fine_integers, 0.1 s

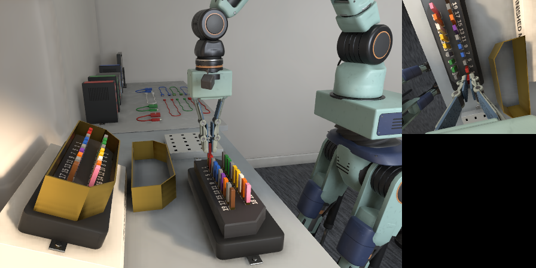R 501 91 125, 0 0 -100, 100 -1 0, 7. Base. Camera 675 810 394, -20 -93 -31, -98 21 -1
50117,9075,12526,-22331,-22081,-73,670,0,0,0

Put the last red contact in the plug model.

50117,9075,10826,-22334,-22079,-73,0,-5,-4,-1
